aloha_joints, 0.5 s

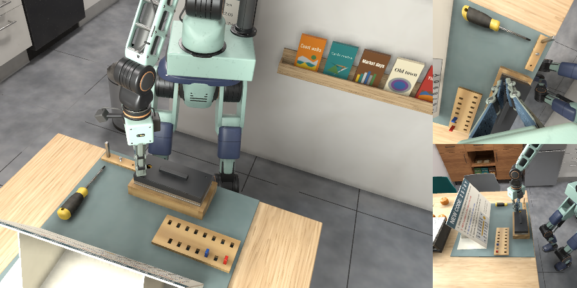R joints 7 35 -14 116 16 31 41, 442 -142 102, 0 0 -100, -96 -27 0, 7. Torso joints 362. Base. Camera 1155 -16 864, -73 6 -68, 0 100 9
[0.126, 0.603, -0.252, 2.023, 0.286, 0.546, 0.713, 0.05, 0.362, 0.000, 0.000, 0.000]

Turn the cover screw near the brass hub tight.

[-0.121, 0.666, -0.550, 2.022, 0.592, 0.613, 1.648, 0.00, 0.362, 0.000, 0.000, 0.000]
